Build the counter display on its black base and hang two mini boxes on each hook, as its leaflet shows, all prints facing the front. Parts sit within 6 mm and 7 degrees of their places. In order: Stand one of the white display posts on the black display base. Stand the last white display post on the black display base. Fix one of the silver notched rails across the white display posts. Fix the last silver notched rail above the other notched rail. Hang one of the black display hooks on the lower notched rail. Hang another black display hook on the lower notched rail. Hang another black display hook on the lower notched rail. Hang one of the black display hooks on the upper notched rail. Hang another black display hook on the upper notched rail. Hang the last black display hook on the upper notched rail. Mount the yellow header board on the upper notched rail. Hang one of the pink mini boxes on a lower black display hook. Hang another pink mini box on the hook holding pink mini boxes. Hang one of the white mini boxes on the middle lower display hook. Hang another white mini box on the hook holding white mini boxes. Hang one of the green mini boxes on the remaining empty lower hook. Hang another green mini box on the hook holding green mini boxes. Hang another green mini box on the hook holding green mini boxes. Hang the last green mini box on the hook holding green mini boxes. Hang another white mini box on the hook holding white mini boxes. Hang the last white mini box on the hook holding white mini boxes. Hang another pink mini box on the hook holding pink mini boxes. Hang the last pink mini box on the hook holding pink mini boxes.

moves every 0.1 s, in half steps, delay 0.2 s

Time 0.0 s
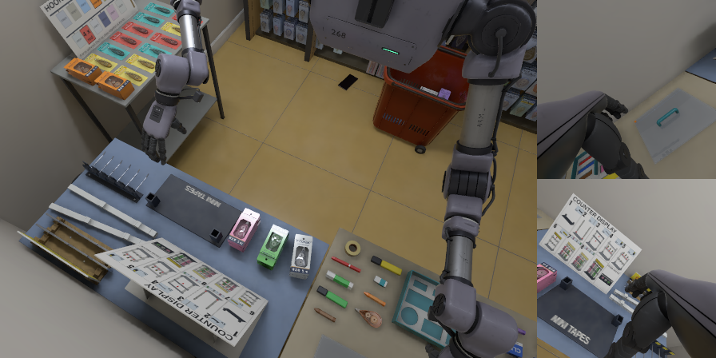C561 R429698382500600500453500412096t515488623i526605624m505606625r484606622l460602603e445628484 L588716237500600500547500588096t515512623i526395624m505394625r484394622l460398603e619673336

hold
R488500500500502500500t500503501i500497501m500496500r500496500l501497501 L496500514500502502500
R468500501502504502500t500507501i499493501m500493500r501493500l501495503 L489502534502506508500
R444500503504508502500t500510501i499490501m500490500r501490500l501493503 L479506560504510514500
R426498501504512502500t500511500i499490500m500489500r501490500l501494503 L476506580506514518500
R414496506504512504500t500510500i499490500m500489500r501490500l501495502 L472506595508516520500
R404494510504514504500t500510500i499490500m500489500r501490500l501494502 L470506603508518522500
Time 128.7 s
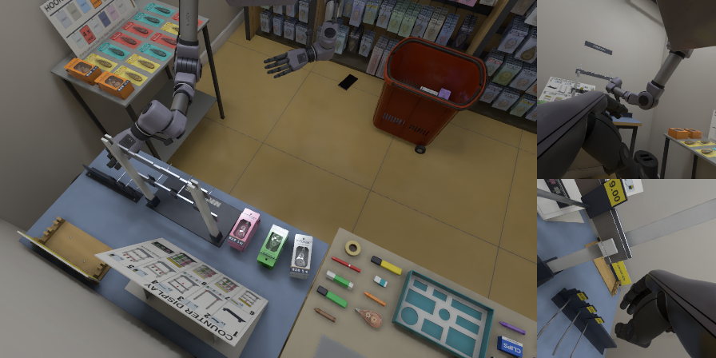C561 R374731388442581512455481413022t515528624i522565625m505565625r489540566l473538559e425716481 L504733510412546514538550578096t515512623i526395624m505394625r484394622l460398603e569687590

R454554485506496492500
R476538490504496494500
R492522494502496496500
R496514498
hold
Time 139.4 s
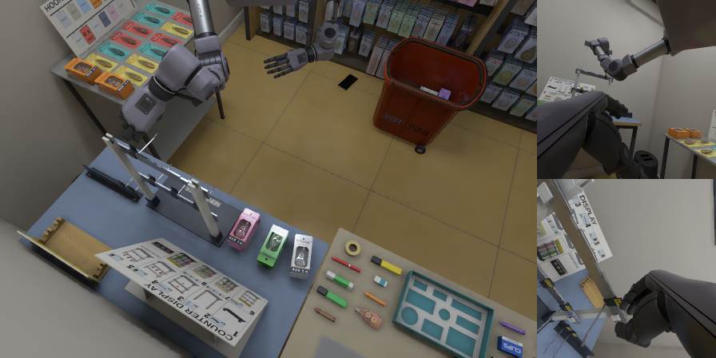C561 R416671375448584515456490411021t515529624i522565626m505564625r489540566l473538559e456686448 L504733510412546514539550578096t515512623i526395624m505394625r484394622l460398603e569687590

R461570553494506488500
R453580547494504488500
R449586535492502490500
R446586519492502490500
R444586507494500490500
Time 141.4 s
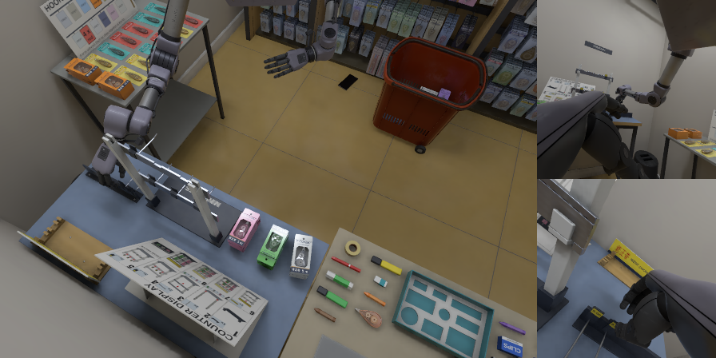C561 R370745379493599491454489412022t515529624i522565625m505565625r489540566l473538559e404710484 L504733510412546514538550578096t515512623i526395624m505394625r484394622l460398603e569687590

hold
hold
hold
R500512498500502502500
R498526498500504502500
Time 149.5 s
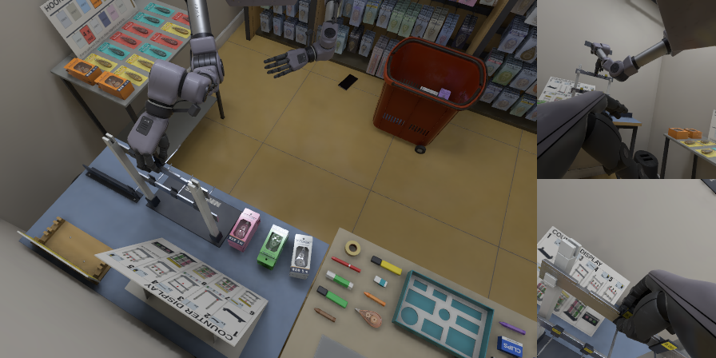C561 R429680354493598484450483415008t515535624i521557626m505558625r488543556l472540550e452685446 L504733510412546514538550578096t515512623i526395624m505394625r484394622l460398603e569687590

R500502500
hold
hold
hold
Rt502512496i499492497m500495498
Rt500503499i500498499m500499499
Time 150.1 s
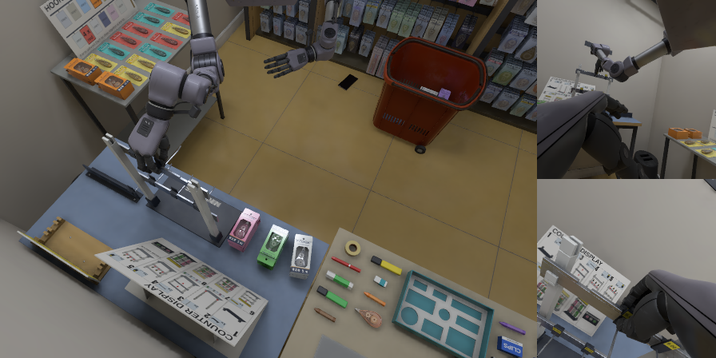C561 R429681354493598484450483415008t515535624i521557626m505558625r488543555l472540550e452686447 L504733510412546514538550578096t515512623i526395624m505394625r484394622l460398603e569687590

Rt500499500i500501500m500501500
hold
Rt500499500i500501500m500501500
Ri500501500m500501500
Rt500497500i500504500m500504500
Rt500494500i501507500m500505500r500498504l500499503
Rt500495500r500499505l501497505
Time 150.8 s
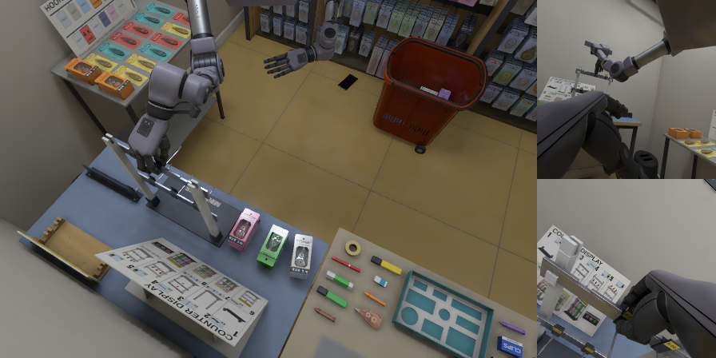C561 R429681354493598484450483415013t515532624i522560626m505560625r488543555l472540550e452686447 L504733510412546514538550578096t515512623i526395624m505394625r484394622l460398603e569687590

Rt500498500i500503499r500499505l501498506
R500494502m500501500r500499505l500499505
R502474504r500499505l500500504
R504458506r500499504
R504456506
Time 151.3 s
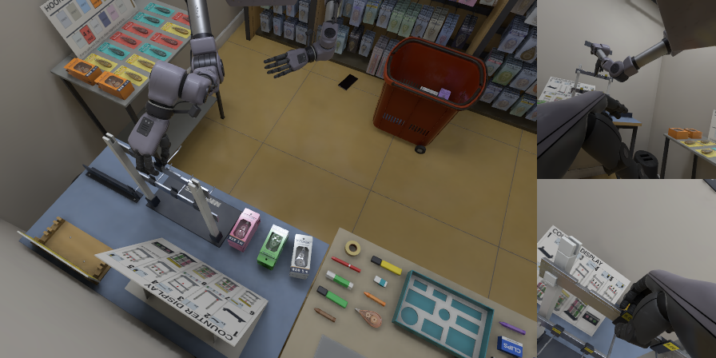C561 R429680354493598484450483415022t515528624i522565625m505565625r489541562l473538557e452686447 L504733510412546514538550578096t515512623i526395624m505394625r484394622l460398603e569687590

R506464512r500499501
R512476526
R519488538t500501500i500499500
R521494542t500504500m500498500
R513498540t500499500i500501500m500500501
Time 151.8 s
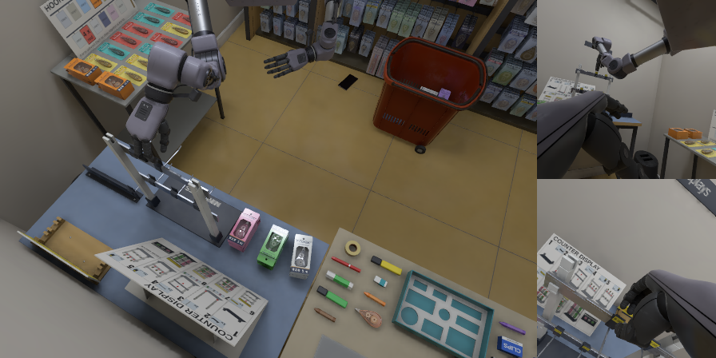C561 R431670359493598484450482415022t515528624i522566625m505565625r489540566l473538559e454682445 L504733510412546514538550578096t515512623i526395624m505394625r484394622l460398603e569687590

R499502544500502500500t500499500i500501500m500501500
R481508552t500499500i500500501m500501500
R459510559500504502500i500499500
R441516559500506504500i500499500
R431528559502506504500
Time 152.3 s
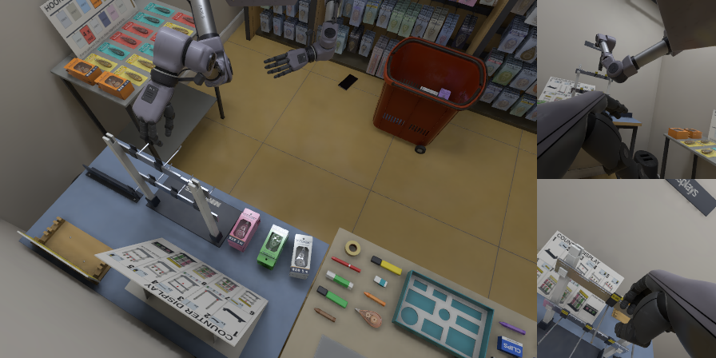C561 R431671372492598483449482416022t515529624i522566626m505565625r489540566l473538559e458688450 L505733510412546514539550578096t515512623i526395624m505394625r484394622l460398603e569687590

R427540557502506504500
R427554549504504504500
R433568537504504504500
R438578525504504504500
R446584515504502504500
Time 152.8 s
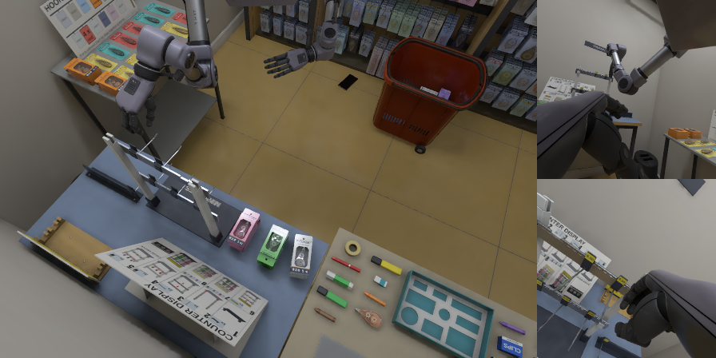C561 R411682387488598485446481418021t515529624i522565625m505565625r489540566l473538559e443702459 L504733510412546514539550578096t515512623i526395624m505394625r484394622l460398603e569687590

R446590505
R448592497504500502500
R450590487
R450590479502498498500
R449590471502496498500
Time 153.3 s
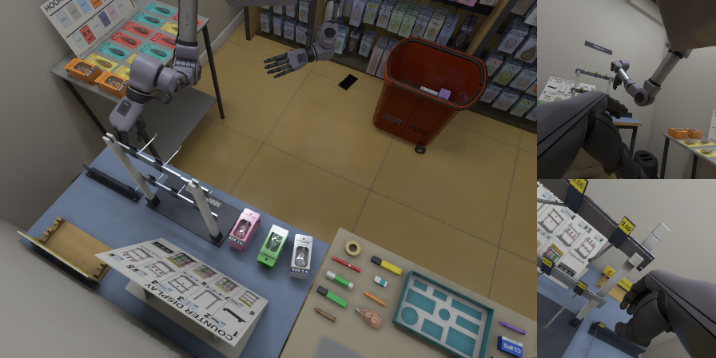C561 R396705389485598489445483418021t515529624i522565625m505565625r489540566l473538559e425713475 L504733510412546514538550578096t515512623i526395624m505394625r484394622l460398603e569687590

R451588463502494496500
R457584459500494496500
R459584459498492496500
R465580465498492494500
R475568472498492494500
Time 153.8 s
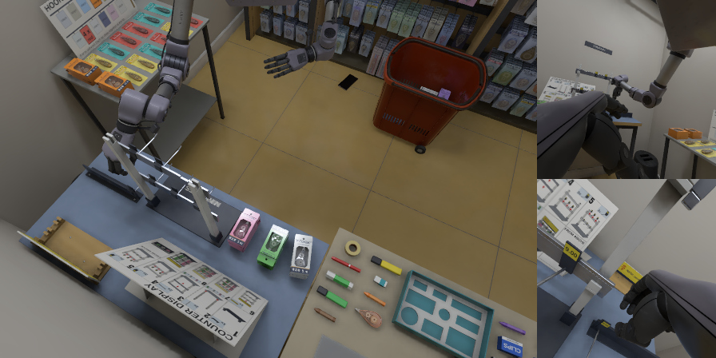C561 R384730380489599491449486415021t515529624i522565625m505565625r489540566l473538559e414713481 L504733510412546514538550578096t515512623i526395624m505394625r484394622l460398603e569687590

R486550480498494496500
R494532488
R498516494498498498500
R500508498
hold
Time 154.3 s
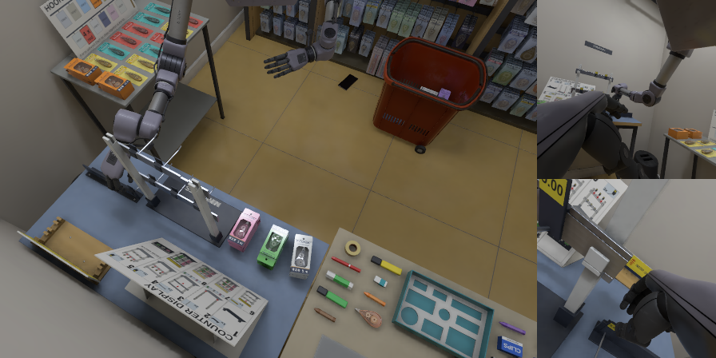C561 R379744374493599490453488413021t515529624i522565625m505565625r489540566l473538559e411711479 L504733510412546514538550578096t515512623i526395624m505394625r484394622l460398603e569687590

hold
R502500498
hold
hold
R498516500502500500500
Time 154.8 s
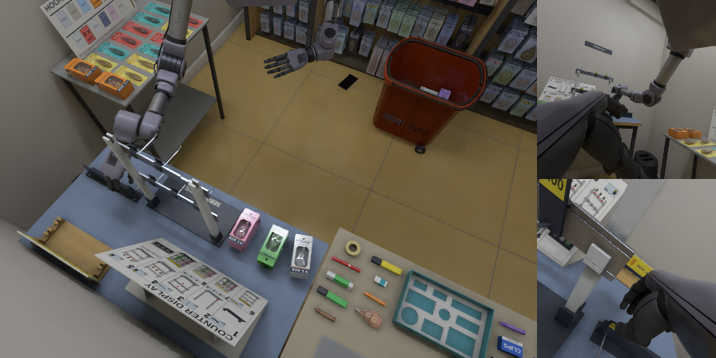C561 R379745374494599489453488413021t515529624i522565625m505565625r489540566l473538559e411711479 L504733510412546514538550578096t515512623i526395624m505394625r484394622l460398603e569687590

R498532500
R500542500502500502500
R500544502
R500536500
R500528500
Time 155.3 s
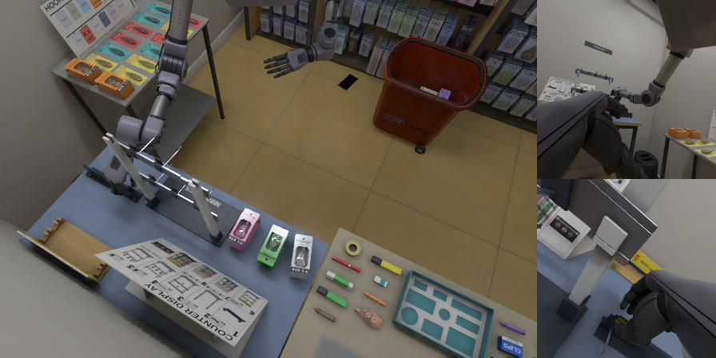C561 R378752374493599491453489412021t515529624i522565625m505565625r489540566l473538559e412711479 L504733510412546514538550578096t515512623i526395624m505394625r484394622l460398603e569687590

R500514500
hold
R500500500
Rt500501500i500499500m500498500
Rt500504500i500495500m500495500
Rm500495500
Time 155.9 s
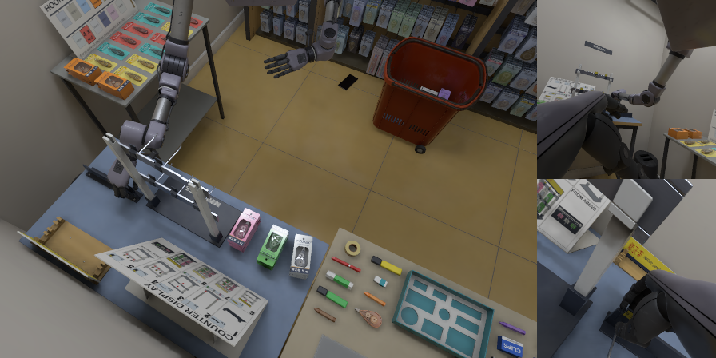C561 R378757374493599491453489412021t515529624i522565625m505565625r489540566l473538559e414712479 L504733510412546514538550578096t515512623i526395624m505394625r484394622l460398603e569687590

Rt500504500i500495500m500495500
Rt500503500i500495500m500495500
Rt500503500i500495500m500494500
Rt500501500i500499500m500499499
Rt501508497i500496498m500496497r500500499
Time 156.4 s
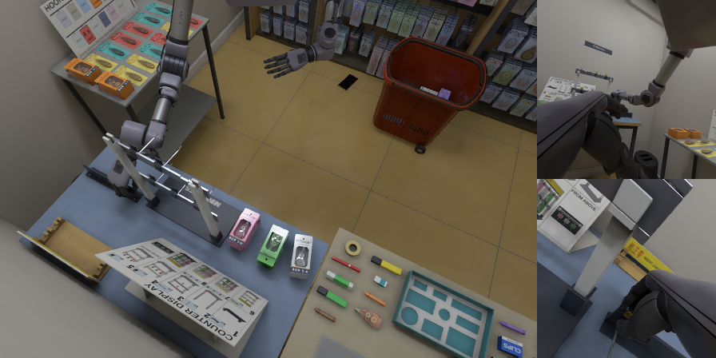C561 R378757374493599491453489412011t515533624i521559626m505559626r489540566l473538559e414712479 L504733510412546514538550578096t515512623i526395624m505394625r484394622l460398603e569687590

Rt502515495i499493497m500493496r500500497l500500497
Rt502519493i499490496m500490495
Rr500500497
Ri499489496m500490495r500500497l500500498
Rl500500498
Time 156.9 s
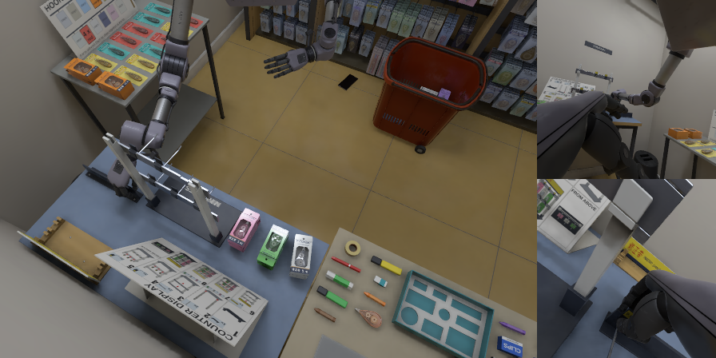C561 R378757374493599491453489412008t515535624i521558625m505558625r489540563l473538556e414712479 L504733510412546514538550578096t515512623i526395624m505394625r484394622l460398603e569687590

Rr500500497l500500498
Rm500490496l500501498
R500498500r500501497l500501498
R500486500
R500470500r500501498l500501498
R500458502
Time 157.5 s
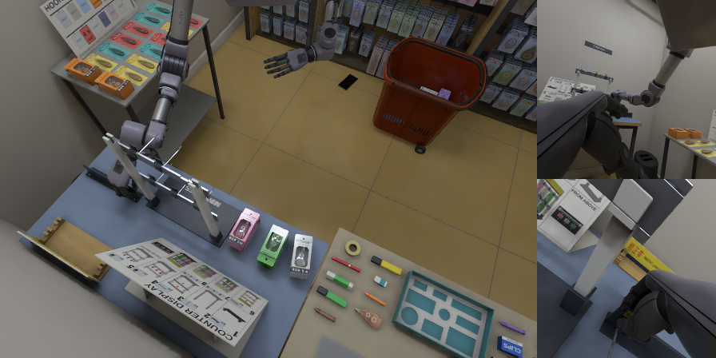C561 R378757374493599491453489412008t515535624i521558625m505558625r489540558l473539553e414712479 L504733510412546514538550578096t515512623i526395624m505394625r484394622l460398603e569687590

R502454502
R506450506500502502500r500502499l500501499
R510442512502506504500
R520434524502506506500
R531420531502506508500
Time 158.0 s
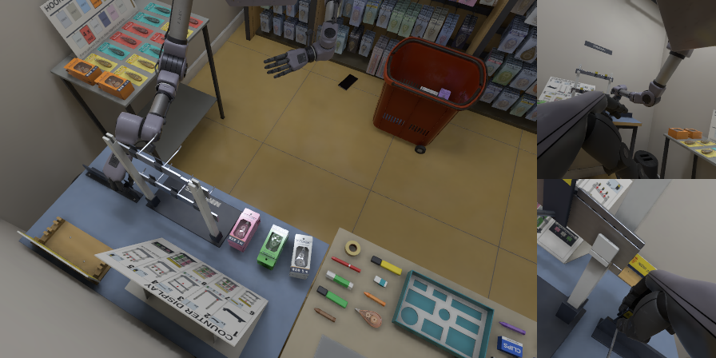C561 R379746375492599491453488413008t515535624i521558625m505558625r488542556l472540551e412712479 L504733510412546514538550578096t515512623i526395624m505394625r484394622l460398603e569687590

R537416537504508508500
R543408539504508506500
R545408539502506506500
R547410535502504504500
R546410525502504502500
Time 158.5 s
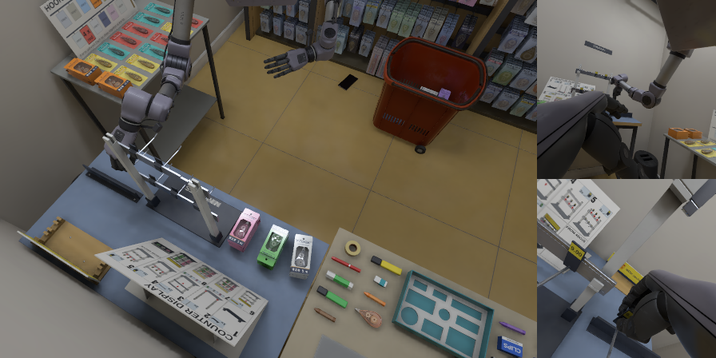C561 R387724384485599493447486416008t515535624i521558625m505558625r488543556l472540550e416714481 L504733510412546514539550578096t515512623i526395624m505394625r484394622l460398603e569687590

R546404517
R548402507500502502500
R548404499
R552406491500500498500
R556408483
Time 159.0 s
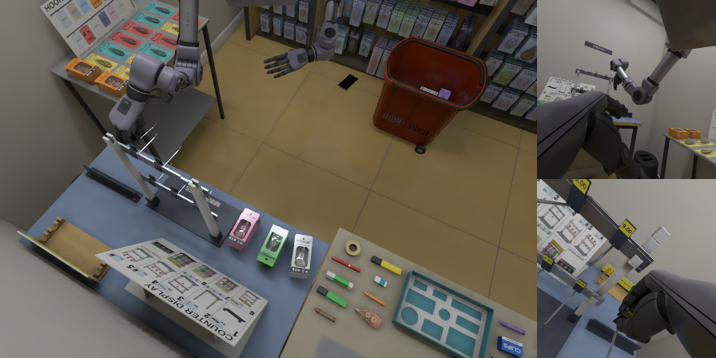C561 R399699390482598493445484418008t515535624i521558625m505557625r488543556l472540550e429711471 L504733510412546514538550578096t515512623i526395624m505394625r484394622l460398603e569687590

R561420473500498496500
R569432465500496496500
R579448456500496496500
R585466448500496494500
R585482444500496494500
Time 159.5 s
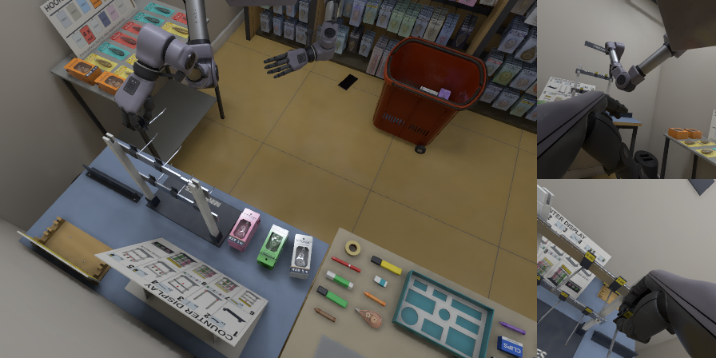C561 R415676385485599492446485417008t515535624i521558625m505557625r488543556l472540550e447696454 L504733510412546514538550578096t515512623i526395624m505394625r484394622l460398603e569687590

R587490442500494494500
R587498440500494494500
R583504438500496494500
R575508437498496494500
R559508437498496496500
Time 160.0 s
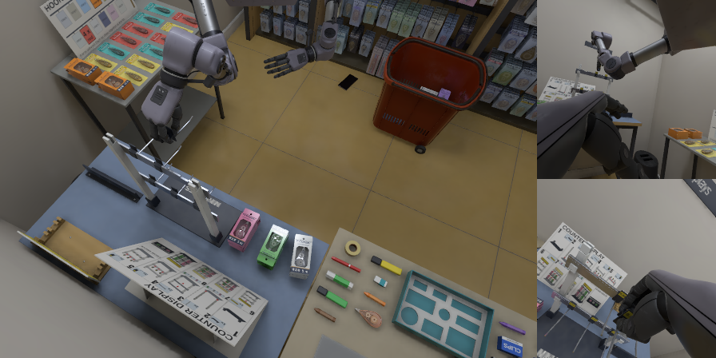C561 R439671370490599493449489415008t515535624i521558625m505557625r488543556l472540550e464684448 L504733510412546514538550578096t515512623i526395624m505394625r484394622l460398603e569687590

R535510443498498496500
R511508448496498498500
R491508452
R479506456
R475504462
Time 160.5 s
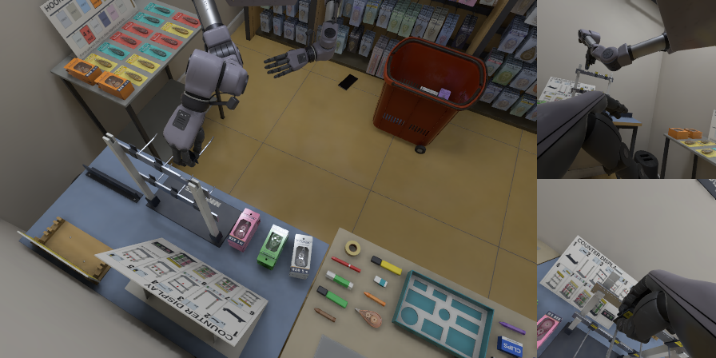C561 R453673353493599492451490414008t515535624i521558625m505557625r488543556l472540550e467674444 L504733510412546514538550578096t515512623i526395624m505394625r484394622l460398603e569687590

R479504470
R486502480
R494502490
R498500496
R498500498
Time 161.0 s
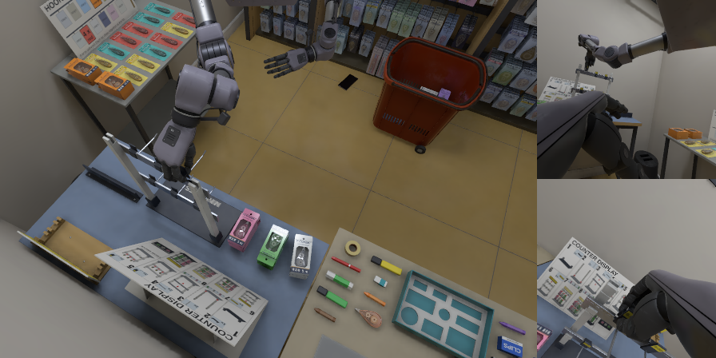C561 R448674344494599491451489413008t515535624i521558625m505557625r488543556l472540550e461669440 L504733510412546514538550578096t515512623i526395624m505394625r484394622l460398603e569687590

hold
hold
hold
R502500502498498500500
R502502508494498504500
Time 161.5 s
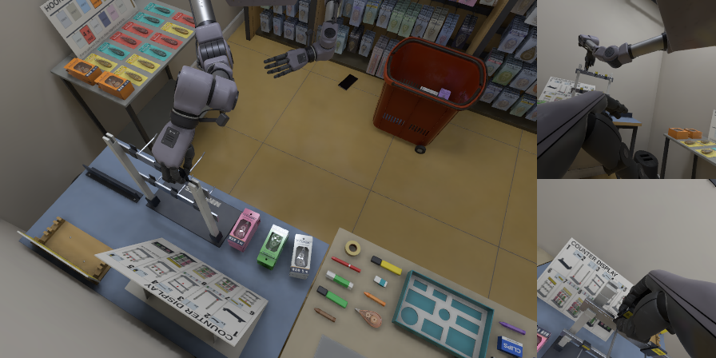C561 R448674344494599491451489414008t515535624i521558625m505557625r488543556l472540550e461668440 L504733510412546514538550578096t515512623i526395624m505394625r484394622l460398603e569687590

R502504508492498506500
R500508502
R498508496
R498510494
R498512498
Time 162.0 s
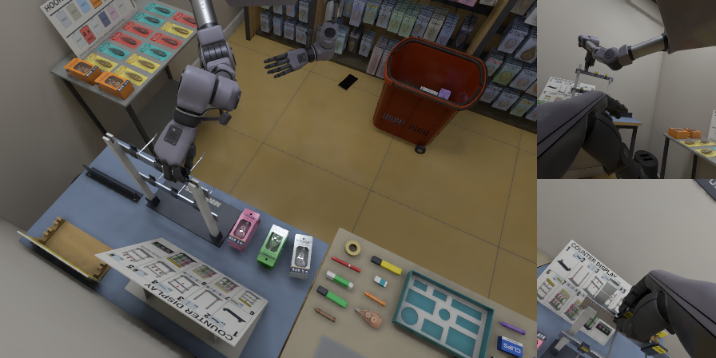C561 R448675344491599486453484413008t515535624i521558625m505557625r488543556l472540550e462672442 L504733510412546514539550578096t515512623i526395624m505394625r484394622l460398603e569687590

R500512500
R500512500
R500510498
R500510498
R500510500
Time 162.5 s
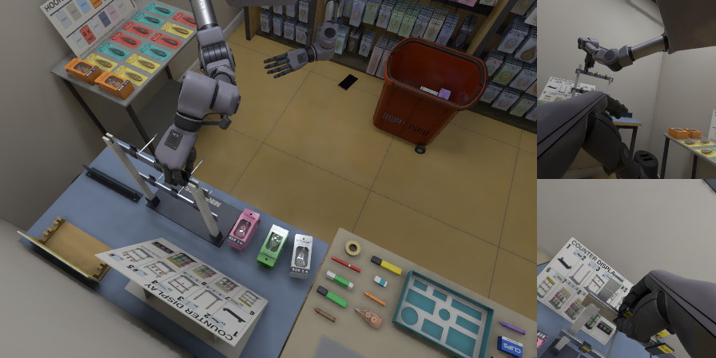C561 R447678344491599487453484413008t515535624i521558625m505557625r488543556l472540550e462673442 L504733510412546514538550578096t515512623i526395624m505394625r484394622l460398603e569687590

R500512500
R500510500
R500506500
hold
hold
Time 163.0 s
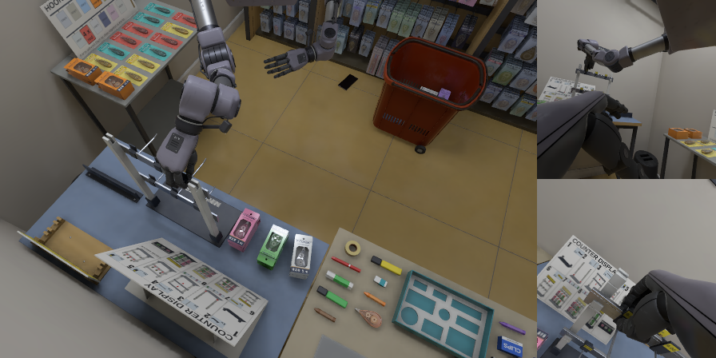C561 R447681344491599487453484413008t515535624i521558625m505557625r488543556l472540550e462675443 L504733510412546514538550578096t515512623i526395624m505394625r484394622l460398603e569687590

hold
hold
R500504500
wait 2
Rt501514496i499493498m500493497
Rt500505499i500498499m500498499
Rt500499500i500501500m500501500
hold
Rt500499500
Rt500499500i500501500m500501500
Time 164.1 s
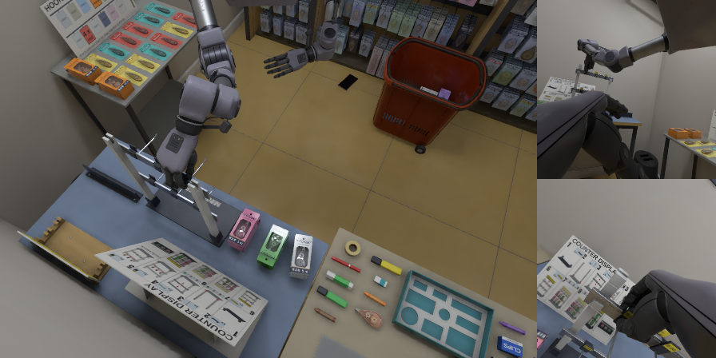C561 R447681343491599487453484413010t515534624i521559625m505559626r488543556l472540550e462675443 L504733510412546514538550578096t515512623i526395624m505394625r484394622l460398603e569687590

Rt500497500i500503500m500503500
Rt500494500i501506500m500507500r500499503l500499502
Rt500494500r500498506l501498505
Rt500495500m500503500r500497507l501498506
R500496502t500496500r500498506l500498505 L500500498t500499501i500501501m500502500r500502500l500501501
